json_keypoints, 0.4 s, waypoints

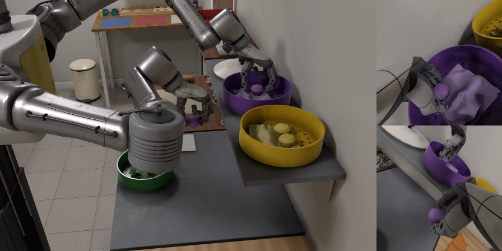R 551 -22 338, 0 0 -100, 99 17 0, 30, tips 14 25 134, 26 73 135, 7 70 135, -11 44 65. L 770 91 377, 0 0 -100, -98 18 0, 51, tips 13 -17 134, 26 -84 135, 7 -85 135, -11 -43 71. Base. Camera 464 -963 919, 6 84 -54, 100 -9 -3
{"right": {"points": [551.3, -22.5, 457.5, 526.2, -26.2, 337.6, 575.6, -17.7, 337.5], "thumb": [14.4, 25.0, 134.0], "index": [25.6, 72.8, 135.2], "middle": [7.1, 70.0, 135.5], "ring": [-10.8, 44.3, 65.3]}, "left": {"points": [770.2, 90.4, 496.8, 735.2, 97.2, 376.8, 805.4, 84.4, 376.8], "thumb": [13.1, -17.1, 134.2], "index": [25.8, -84.5, 135.4], "middle": [6.8, -84.8, 135.3], "ring": [-10.6, -43.4, 71.3]}, "base": [0.0, 0.0, 0.000]}

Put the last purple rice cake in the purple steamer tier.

{"right": {"points": [559.2, -57.2, 526.5, 541.6, -59.5, 406.5, 576.4, -53.6, 406.5], "thumb": [13.4, 30.0, 134.0], "index": [25.2, 72.0, 134.8], "middle": [7.0, 67.2, 134.4], "ring": [-10.8, 44.3, 65.6]}, "left": {"points": [768.0, 93.6, 539.6, 732.9, 100.4, 419.6, 803.5, 87.5, 419.6], "thumb": [12.9, -16.4, 134.2], "index": [25.7, -84.7, 135.4], "middle": [6.8, -85.0, 135.3], "ring": [-10.7, -43.4, 71.4]}, "base": [0.1, -0.1, 0.000]}
